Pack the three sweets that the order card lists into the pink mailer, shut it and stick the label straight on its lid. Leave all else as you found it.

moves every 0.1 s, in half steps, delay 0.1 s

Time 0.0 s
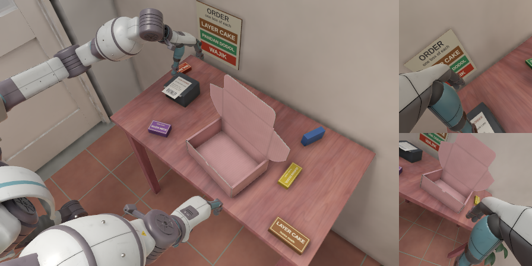C555 R484704313500600500575500567119t521486652i530630654m506630655e413565241 L476695476500600500426500433119t522514652i530370654m506370654e356692484

hold
B505500495
B518501481
B534501466
B544501456
B544500457
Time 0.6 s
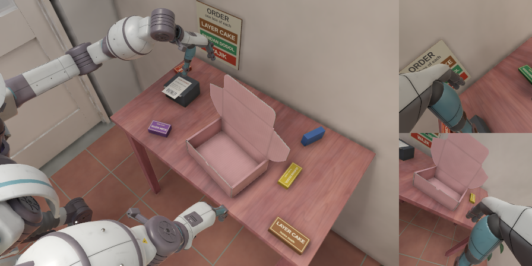C555 R488704308501600500579499561119t521486652i530630654m506630655e413565241 L492694471501600500422501438119t522514652i530370654m506370654e369692487

B534501467
B517501483
hold
hold
hold
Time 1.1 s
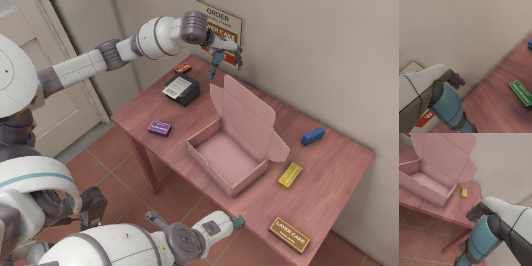C555 R496704303500600500584500555119t521486652i530630654m506630655e415565243 L513695466500600500417500444119t522514652i530370654m506370654e396692491

hold
hold
hold
hold
hold
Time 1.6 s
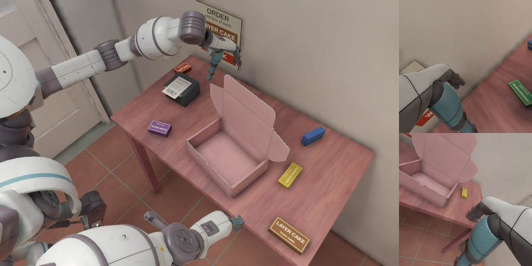C555 R496704303500600499584500555119t521486652i530630654m506630655e415565242 L513696466500600500417500444119t522514652i530370654m506370654e395692491

hold
hold
hold
R503500501
R508500503499498498500
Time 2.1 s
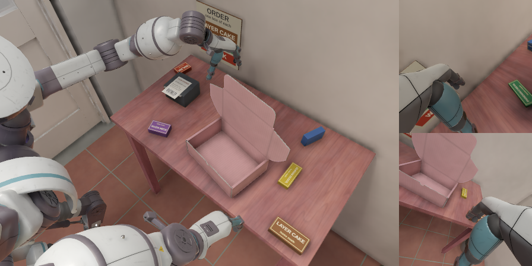C555 R496704303500600499584500555119t521486652i530630654m506630655e415565242 L513696466500600500417500444119t522514652i530370654m506370654e395692491

R515500505499498496500
R519502505499498496500
R524502508498496494500
R528502511498496494500e520526473
R531502514499496492500e522532468
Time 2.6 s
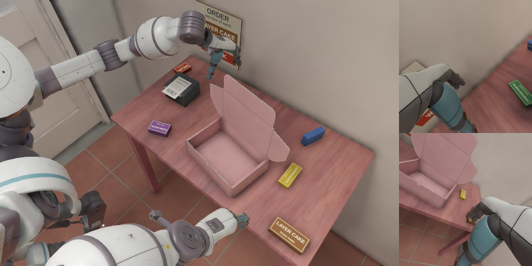C555 R501705305504600498582498557119t521486652i530630654m506630655e418567241 L512695466500600500417500444119t522514652i530370654m506370654e395692491

R535502514499494492500e525534469
R541500517498494490500
R543500518498494490500e530542467
R548500518498496490500e533546468
R548498520496496489500e534552466
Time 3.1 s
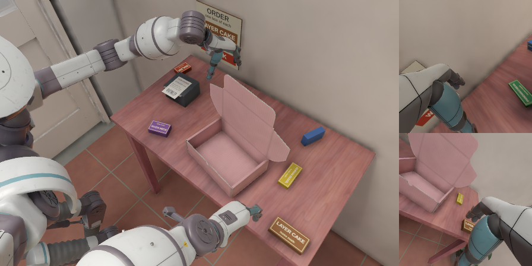C555 R512705309512599496579493561119t521486652i530630654m506630655e425576233 L512695466500600500417500444119t522514652i530370654m506370654e395692491

R552496523496496489500e535558463
R554496522498496488500e537562462
R554496522498496488500e538568464
R554494522498496490500e538572464
R554494522498498490500e538576464
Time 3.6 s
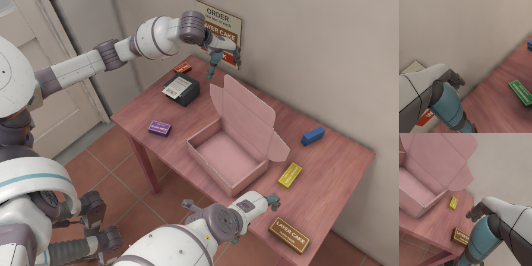C555 R526704315521598494576488564119t521486652i530630654m506630655e436590225 L512695466500600500417500444119t522514652i530370654m506370654e395692491

R553492520498498490500e537578467
R552494519497498493500e538584470
R551492517497500493500e537588473
R548494514498500494500e536590476
R547494510499500496500e533590479
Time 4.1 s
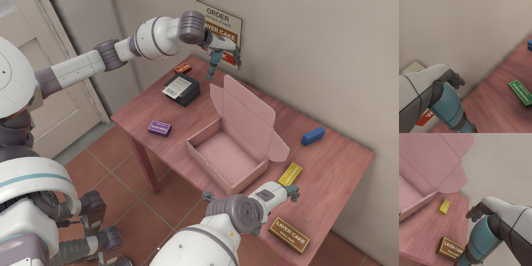C555 R541702320527596492574485566119t521486652i530630654m506630655e446611218 L512696466500600500417500444119t522514652i530370654m506370654e395693491

R544494509e532592483
R541498506e530592489
R537498503498500501500e527592492
R534502500e527594498
R532504499499500503500e523590500
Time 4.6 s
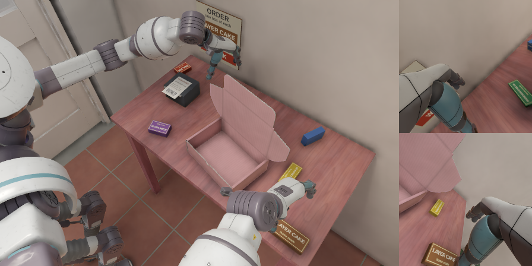C555 R552701321527596491574486566119t521486652i530630654m506630655e454636214 L512696466500600500417500444119t522514652i530370654m506370654e395692491

R526506496500500506500e520590501
R521510494501500508500
R521510492501498508500
R517514489499498509500e512586508
R513516489501498508500e512586515
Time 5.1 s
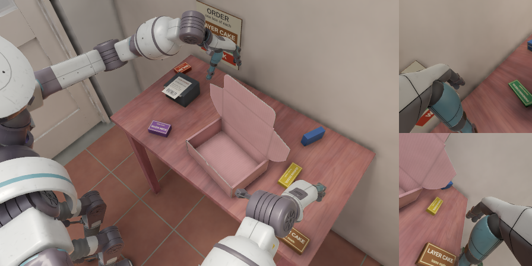C555 R558704320520598492574490567119t521486652i530630654m506630655e460659215 L512695466500600500417500444119t522514652i530370654m506370654e395692491

R511518489502496510500e507578512
R508518488502496510500e505570513
R505518490502496510500e503566514
R502520489502496510500e505562518
R500520489504494509500e503560518
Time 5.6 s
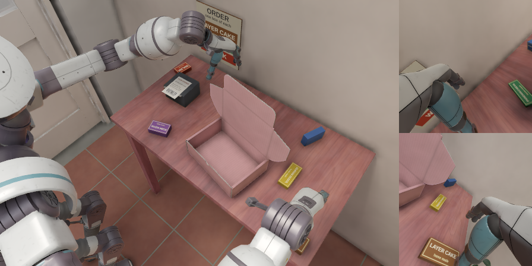C555 R560709317512599494572496569119t521486652i530630654m506630655e462680218 L512695466500600500417500444119t522514652i530370654m506370654e395692491

R501520491504494509500e499554515
R499520492503494507500e500548517
R499518492503496507500e503542518
R498516494503496507500e501536515
R498514494502496506500e501528513
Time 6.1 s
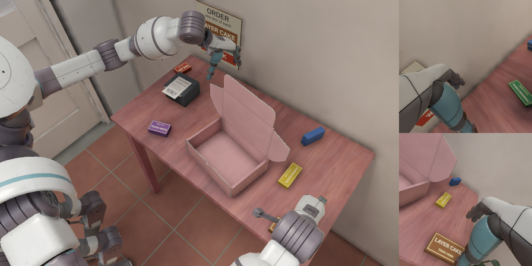C555 R559714315504600498568499573119t521486652i530630654m506630655e461694223 L512696466500600500417500444119t522514652i530370654m506370654e395692491

R498512494502496506500e500524511
R497508497e502518510
R497506499501498502500e500512506
Re501506504
hold
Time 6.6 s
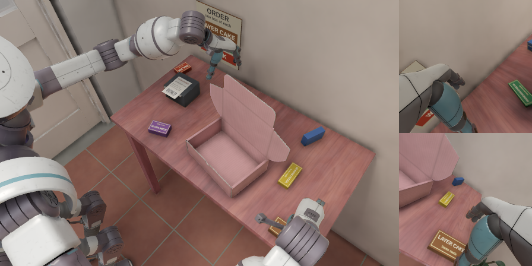C555 R559716314501600500566500575119t521486652i530630654m506630655e461700225 L512695466500600500417500444119t522514652i530370654m506370654e395692491

R500502500
hold
hold
R500504500t500501500i500499500m500499500 L509510490500516500500t500499500i500501500m500501500
R500508500t500504501i500496501m500495500 L519520478499534498500t500496501i500504501m500505500
R500512500t500507501i500493501m500492500 L529530470499546498500t500493501i500507501m500508500
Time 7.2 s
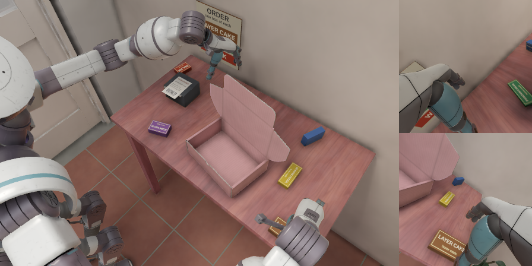C555 R559717314501600500566500575119t521487652i530629654m506630654e461701225 L513696465500600500415500448119t522513652i530371654m506370654e395693491

R500514500501500502500t500509501i500491501m500490500 L534532466499552496500t500491501i500509501m500510500
R500516500t500511500i500490500m500490500 L535534463499556496500t500489500i500510500m500510500
R500518500t500511500i500490500m500489500 L533534464499556496500t500489500i500510500m500511500
R500520500t500511500i500490500m500489500 L535534463499556496500t499489500i500510500m500511500e512510487
R502520499t500504500i500498500m500498500 L534534461499556496500t499490500i500510500m500511500
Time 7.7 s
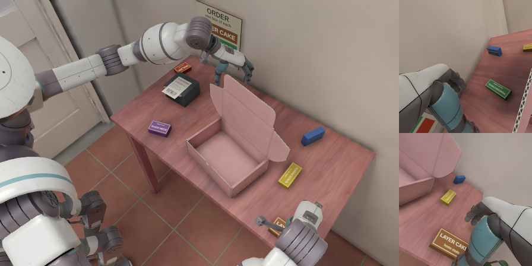C555 R558721314500600500566500575094t522501653i530615655m506616654e460703225 L522705456501600499400501493094t522499653i530385655m506384654e396698488

R502520499t500515500i500492500m500495500 L534532461499556496500t500489500i500511500m500511500
R500520500t500502500i500499500m500498500 L535534463497556497500t500499500i500499500m500501500
R499518498i500501500m500499500 L535534463497556497500t501492500i500504500m500502500
R499516498t500496500i500500499m500498500 L535534463499556496500t500501500i500501500m500502500
R500514500i500498500 L535532463499556496500t500496500i500503500m500505500
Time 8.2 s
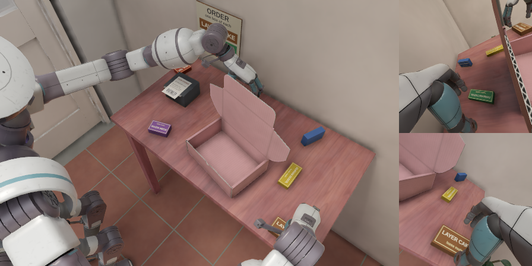C555 R558726314500600500566500575078t522510653i530609655m506609654e459705225 L531714445503600497410504544073t521488653i530394655m506395654e404699481

R500512500 L535534463499554496500t500498500i500504500m500504500
R500508500 L535536463499554496500t500488499i500508499m500503499
R500506500 L534538466499552498500t499500500i500500499m500501500
R500504500 L524542474502540499500t500499500i500501500m500501500
L513544484502524499500t500504500i500498500
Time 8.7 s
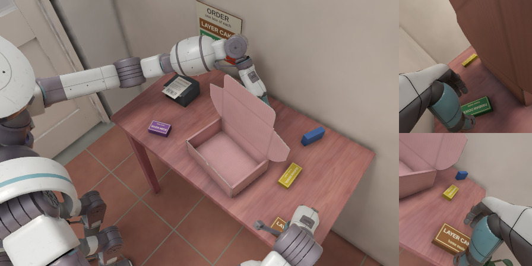C555 R558729314500600500566500575078t522509653i530607655m506607655e458706226 L540724435503600493444507582057t521479653i530402654m506401654e419696466

L504530494
L502510499500502500500
hold
L500498500
hold
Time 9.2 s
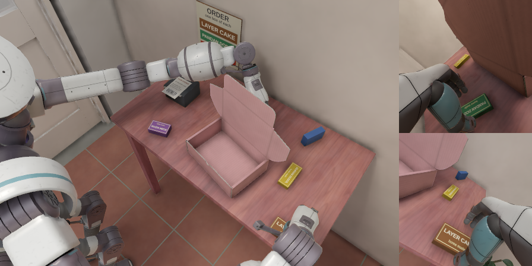C555 R558729314500600500566500575078t522509653i530607655m506607655e458706226 L542730433503600494453507588062t521483653i530401654m506401654e423696460

hold
R500502500t500502500i500498500m500498500 L498502501t500499500i500501500
R498506501t500505500 L497506499
R498510501t500501500i500500499m500499500 L497510499500502500500
R497510499500498500500t500503500i500499500m500499500 L497512499
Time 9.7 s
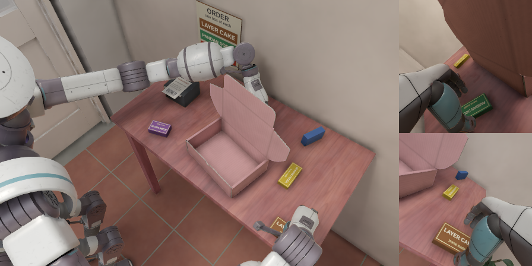C555 R558730314500600500566500575074t522511653i530605655m506606655e458707226 L542730433503600494453507588061t521483653i530401654m506401654e423696461

R497510499t500499500i501500500 L497512499
R498510501i500499500 L497512499
R498510501i500501500 L498510501
R500510500i500501500 L500512500
R500510500 L500512500
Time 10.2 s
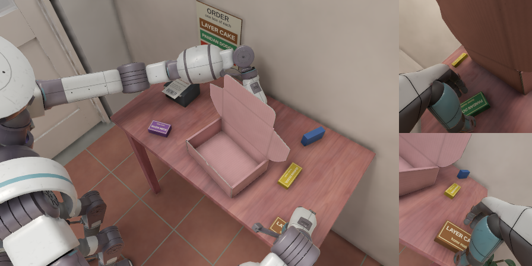C555 R558732314500600500566500575073t522511653i530605655m506605655e457708225 L541733433503600494454507589061t521483653i530401654m506401654e422698460

R500512500 L499512498
R500512500 L500510500
R500510500 L500510500
R500510500 L500510500e497500503
R500510500 L500512500e497500503
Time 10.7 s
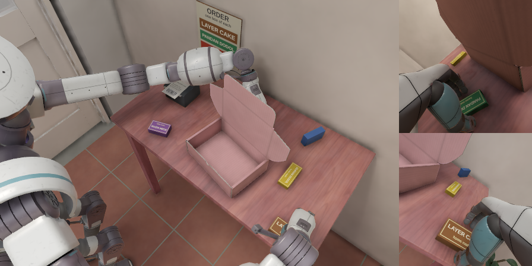C555 R558735314500600500566500575074t522511653i530606655m506605655e456709226 L541737433503600494454507589061t521483653i530401654m506401654e422700460

R500500500 L500500500
hold
hold
hold
hold
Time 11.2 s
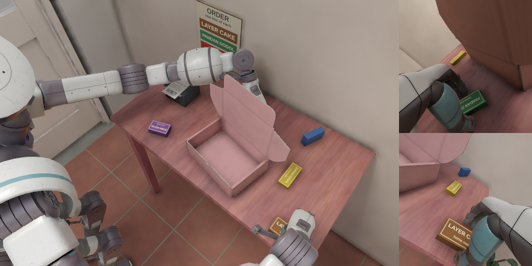C555 R558736314500600500566500575074t522511653i530606655m506605655e456710226 L541737433503600494454507589060t521482653i530401654m506401654e422699461

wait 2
R498504501
R498508501
R500510500
R500510500 Lt500500501
R500512500
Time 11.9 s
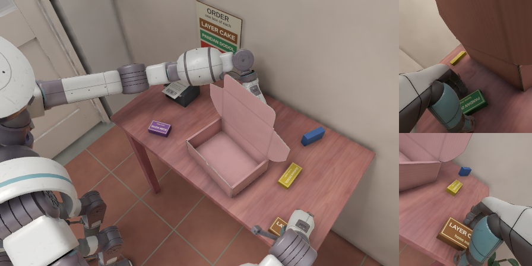C555 R558737314500600500566500575074t522511653i530606655m506605655e456710226 L541737433503600494454507589060t521482653i530401654m506401654e422699460

R500512500
R500512500
R500500500m500501500
hold
Lt500501499
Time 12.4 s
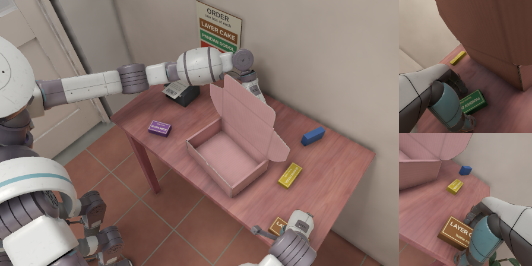C555 R557738314500600500566500575074t521511653i530606655m506605655e456710226 L541737433503600494454507589061t522482654i530401654m506401654e422699461

hold
L500500500
hold
Rt500503500i500497500m500496500 Lt500496500i500503500m500503500
Rt500505500i500495500m500495500 Lt500495500i500505500m500505500
Rm500495500 Lt500495500
Rt500504500i500495500m500495500 Lt500496500i500505500m500505500
